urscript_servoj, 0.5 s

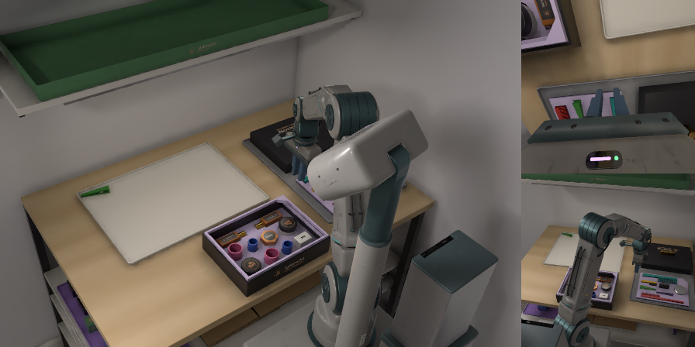R joints 29 21 1 106 2 53 65, 484 -212 64, 2 3 -100, 100 -7 2, 19. Torso joints 356. Base. Camera -473 721 1145, 60 -49 -63, -61 -79 4
servoj([0.5024, 0.3638, 0.0253, 1.8519, 0.0340, 0.9211, 1.1390])
rq_move(211)
set_torso([0.356])
set_base([0.000, 0.000, 0.0000])

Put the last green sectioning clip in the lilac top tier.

servoj([0.2836, 0.4137, 0.0792, 1.7475, 0.1024, 0.9248, 1.4331])
rq_move(204)
set_base([0.000, 0.000, -0.0002])
